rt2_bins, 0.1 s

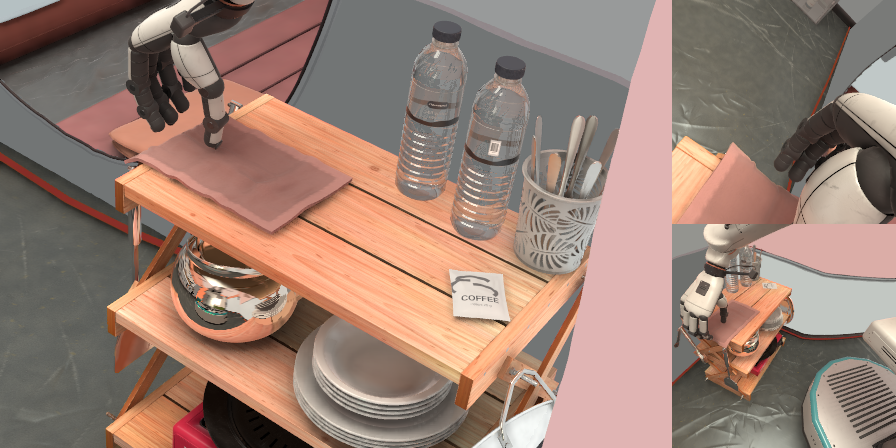R 423 634 530, 15 -4 -99, -70 70 -13, 65, tips 21 20 177, 30 106 178, 6 105 178, -18 106 173, -39 109 155. Camera 361 -549 1273, 18 78 -60, 98 -15 10

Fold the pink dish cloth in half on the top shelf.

0 127 129 128 127 126 128 153 128 127 128 128 126 128 128 127 128 128 128 128 128 128 128
